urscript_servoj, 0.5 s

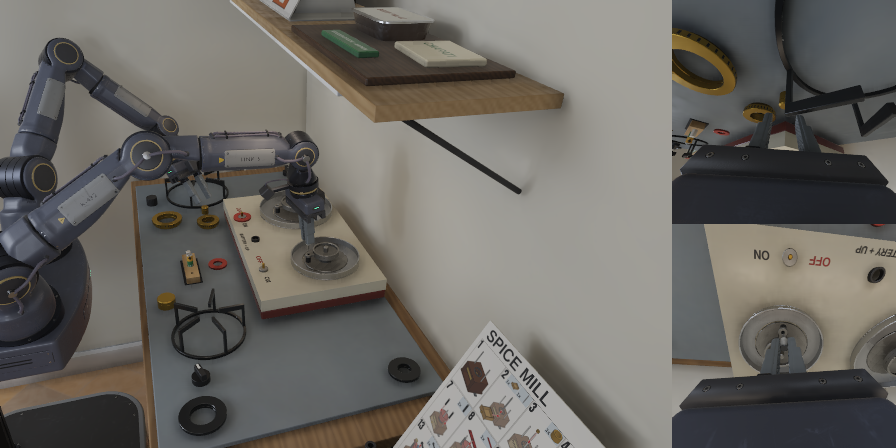R joints -24 67 -48 35 25 81 -11, 682 -124 153, 10 2 -99, -18 98 0, 10. L joints 53 31 31 104 5 33 -85, 488 312 65, 38 -45 -81, 77 64 0, 33. Torso joints 473. Base. Camera 348 -1190 827, 31 81 -50, 94 -33 4
servoj([-0.4207, 1.1743, -0.8396, 0.6158, 0.4281, 1.4214, -0.1905]) # right
rq_move(231) # right
servoj([0.9229, 0.5379, 0.5463, 1.8139, 0.0804, 0.5700, -1.4876]) # left
rq_move(179) # left
set_torso([0.473])
set_base([0.000, 0.000, 0.0000])

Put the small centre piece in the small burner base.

servoj([-0.4183, 1.1773, -0.8381, 0.6199, 0.4281, 1.4139, -0.1929]) # right
rq_move(254) # right
servoj([0.9169, 0.5518, 0.5390, 1.8077, 0.0732, 0.5624, -1.4857]) # left
set_base([0.000, 0.000, -0.0001])
